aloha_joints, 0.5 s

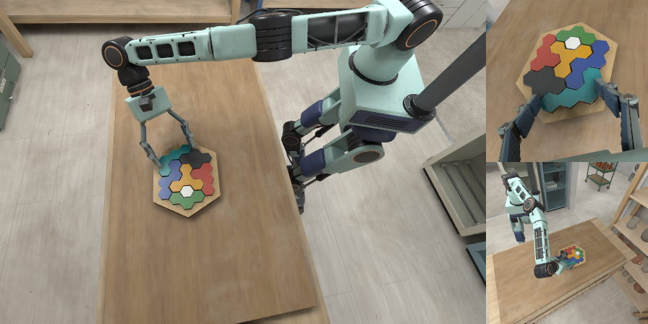R joints -28 88 -54 36 85 102 42, 571 292 56, -46 46 -76, 71 70 0, 99. Torso joints 398. Base. Camera 409 640 719, -5 -47 -88, -99 -11 12
[-0.492, 1.537, -0.939, 0.632, 1.489, 1.774, 0.727, 0.72, 0.398, 0.000, 0.000, 0.000]

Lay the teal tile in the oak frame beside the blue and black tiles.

[-0.486, 1.544, -0.936, 0.617, 1.487, 1.772, 0.736, 0.83, 0.398, 0.000, 0.000, 0.000]
